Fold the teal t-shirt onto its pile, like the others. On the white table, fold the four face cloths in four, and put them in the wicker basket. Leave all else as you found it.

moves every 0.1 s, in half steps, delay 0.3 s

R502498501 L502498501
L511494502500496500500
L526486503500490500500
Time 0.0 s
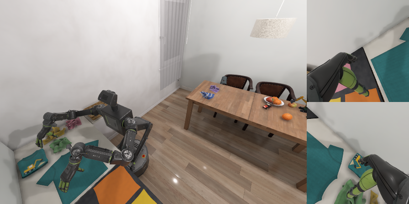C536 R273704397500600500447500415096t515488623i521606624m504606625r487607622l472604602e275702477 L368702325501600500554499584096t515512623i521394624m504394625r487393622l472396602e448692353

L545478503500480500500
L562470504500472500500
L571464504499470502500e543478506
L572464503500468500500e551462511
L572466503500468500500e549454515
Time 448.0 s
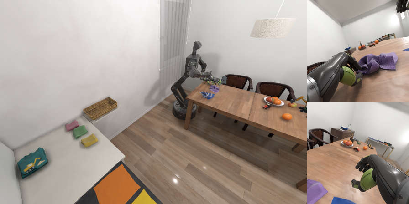C536 R733704638546588509573468440037t515521624i521573625m504573625r487574622l472575610e627651613 L754750718533571438431563535004t516458621i521441623m504438624r488439622l472437609e743696821

Lt500493497m500502500r500502500l501502500
Lt500492497i499508498m500503500r500503500l501503500
Lt501491497m500503500r500503500l500503500
Li500508498
Lt501490496i500509497r500502500l500502500
Lt501490496i500510497m500502499
Lt501489496r500502500l500502500
Lm500503500
hold
Lt501488495i499511496m500503499
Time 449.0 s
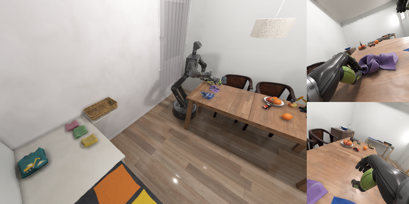C536 R733704638546588509573468440037t515521624i521573625m504573625r487574622l472575610e627651613 L754750718533571438431563535000t516456621i521442625m504444623r488445622l472444609e743696821

Lm500503499r500501500l500501500
hold
Li500512496
L495492504
L491484508r500501500
L489476512t501487495m500503499
L489470512l500501500
L491464508
L495462504i499511496r500501500
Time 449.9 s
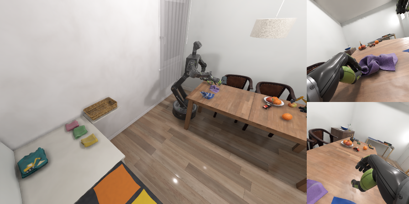C536 R733704638546588509573468440037t515521624i521573625m504573625r487574622l472575610e627651613 L753748719533571438431563535000t516456622i521443625m504445624r488447622l472445609e742695822

L498462503m501504498
L498462503t502487494e508484507
L498468503e509486505
L499476502e505490503
L497488501
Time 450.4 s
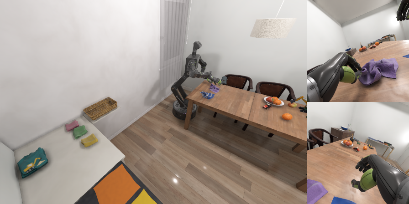C536 R733704638546588509573468440037t515521624i521573625m504573625r487574622l472575610e627651613 L751739721533571438431563536000t516455622i521443625m504445624r488448622l472446609e743692826

hold
hold
hold
hold
hold
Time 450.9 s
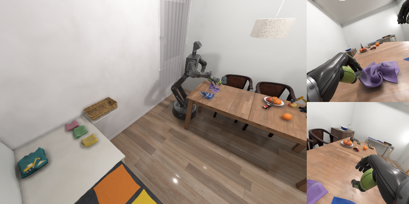C536 R733704638546588509573468440037t515521624i521573625m504573625r487574622l472575610e627651613 L751735721533571438431563536000t516455622i521443625m504445624r488449622l472446609e744689826

R500496504505498499500 L502484497501500498500
R500496507510498494500 L507466492504500498500
R500496507515498490500 L512448486507500500500
R501496510520498489500 L516436481510498499500
R501496510523498488500 L518430478510498499500e530474480
R500494512523498488500m500501500 L518430478510500499500e534470478
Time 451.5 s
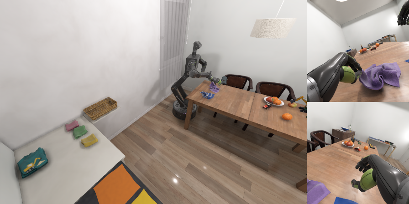C536 R733704639548587514573469439037t515521624i521573625m504573625r487574622l472575610e626651613 L752731720534572439432563537000t516455622i521443625m504445624r488449622l472446609e745689826

R500496512522498490500 L519430479510500499500e532470477
R500496512522498490500 L517430480510498499500e530472471
R503496511521498487500 L517428480510500499500e530466471
R502496513521498487500 L516430481510500499500e530464469
R502498513523498488500 L518430485510500499500
